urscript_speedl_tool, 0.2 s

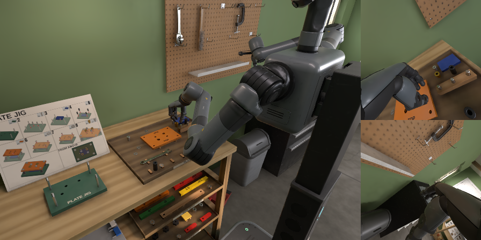R 485 381 1393, 30 93 21, 27 -29 92, 96, tips 17 -13 122, 29 106 123, 6 107 125, -18 107 121. L -4 579 1049, 0 100 -1, 74 -1 -68, 22, tips 17 -28 124, 25 -66 125, 6 -66 125, -13 -40 67. Base. Camera 687, 1 49 87, 100 -1 0

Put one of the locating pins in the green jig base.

speedl(in_tool([0.000, 0.000, 0.000, 0.00, 0.00, 0.00]), a=5) # right
rq_move(0) # right
set_thumb([0.000, 0.000, 0.000]) # right
set_index([0.000, 0.000, 0.000]) # right
set_middle([0.000, 0.000, 0.000]) # right
set_ring([0.000, 0.000, 0.000]) # right
speedl(in_tool([0.094, -0.035, 0.062, 0.01, 0.03, -0.09]), a=5) # left
rq_move(197) # left
set_thumb([0.000, 0.000, 0.000]) # left
set_index([0.000, 0.000, 0.000]) # left
set_middle([0.000, 0.000, 0.000]) # left
set_ring([0.000, 0.000, 0.000]) # left
set_base([0.000, 0.000, 0.00])
